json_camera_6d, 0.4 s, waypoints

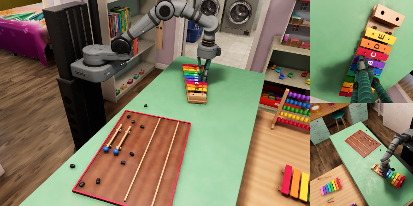R 270 -139 1253, -1 82 57, -59 46 -67, 12. Base. Camera 665, 2 -81 -58
{"arm": {"position": [0.270, -0.139, 1.253], "rotation": [0.809, 0.346, -0.475, -0.587, 0.456, -0.668], "gripper": 0.012}, "base": [0.000, 0.000, 0.000]}

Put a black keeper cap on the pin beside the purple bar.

{"arm": {"position": [0.270, -0.139, 1.253], "rotation": [0.809, 0.346, -0.474, -0.587, 0.456, -0.669], "gripper": 0.027}, "base": [0.000, 0.000, 0.000]}
